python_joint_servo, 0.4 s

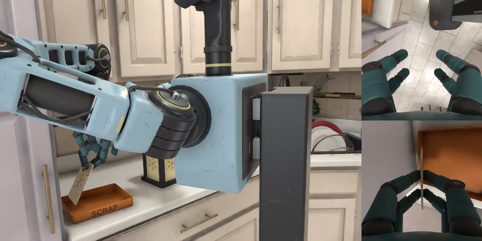R joints 98 37 -109 86 -73 47 -18, 582 -83 163, 24 44 -86, -42 -76 -50, 0, tips 19 -6 130, 19 7 130, -19 7 130, -19 -6 130. L joints 121 49 -94 130 -62 91 -102, 320 127 300, 0 0 -100, -100 6 0, 44, tips 18 31 131, 19 -30 131, -19 -30 131, -19 31 131. Torso joints 821. Base. Camera -171 646 483, 45 -88 -17, -89 -45 -4
right.servo_j([1.714, 0.644, -1.900, 1.506, -1.275, 0.828, -0.321])
right.gripper.move(0.000)
right.move_thumb(0.019, -0.006, 0.130)
right.move_index(0.019, 0.007, 0.130)
right.move_middle(-0.019, 0.007, 0.130)
right.move_ring(-0.019, -0.006, 0.130)
left.servo_j([2.112, 0.848, -1.644, 2.273, -1.088, 1.597, -1.779])
left.gripper.move(0.044)
left.move_thumb(0.018, 0.031, 0.131)
left.move_index(0.019, -0.030, 0.131)
left.move_middle(-0.019, -0.030, 0.131)
left.move_ring(-0.019, 0.031, 0.131)
torso.move(0.821)
base.move(0.000, 0.000, 0.000)

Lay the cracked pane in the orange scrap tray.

right.servo_j([1.634, 0.574, -1.909, 1.419, -1.293, 0.771, -0.342])
right.move_thumb(0.019, 0.014, 0.118)
right.move_index(0.019, -0.025, 0.107)
right.move_middle(-0.019, -0.028, 0.103)
right.move_ring(-0.019, 0.026, 0.106)
left.gripper.move(0.045)
